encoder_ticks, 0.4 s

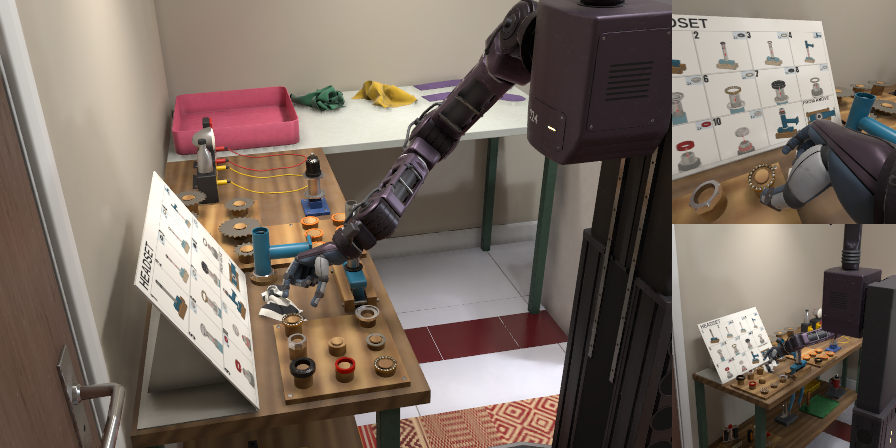R joints 23 38 -61 97 -14 -51 132, 508 -116 875, 43 51 -75, 76 -65 0, 32, tips 13 8 105, 13 70 105, 5 36 62, -9 34 55, -18 33 50. Torso joints 799. Base. Camera 611 913 1557, -15 -88 -46, -98 19 -4
2307,2481,1349,3156,1888,1465,3545,32,13,8,105,13,70,105,5,36,62,-9,34,55,-18,33,50,799,0,0,2048

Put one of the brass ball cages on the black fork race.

2315,2415,1349,3057,1858,1504,3551,32,13,8,105,13,71,105,6,37,62,-9,34,55,-18,33,49,799,0,0,2048
